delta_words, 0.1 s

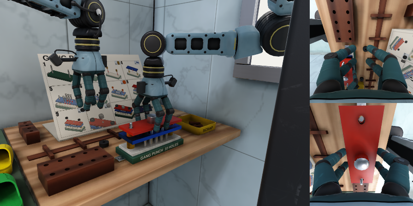R -2 209 584, 0 100 0, 67 0 -74, 64, tips 19 -39 130, 19 41 131, -19 41 131, -19 -39 131. L -167 144 537, 0 100 0, -66 0 75, 22, tips 19 19 131, 19 -19 131, -19 -20 131, -19 19 131. Base. Camera 295, 1 25 97, 100 -3 0

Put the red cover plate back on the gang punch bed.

R down 1 tipaway 0 open 8t500495500i500505500m500505500r500495500 L right 0 open 1t500500500i500500500m500500500r500500500 B500500500
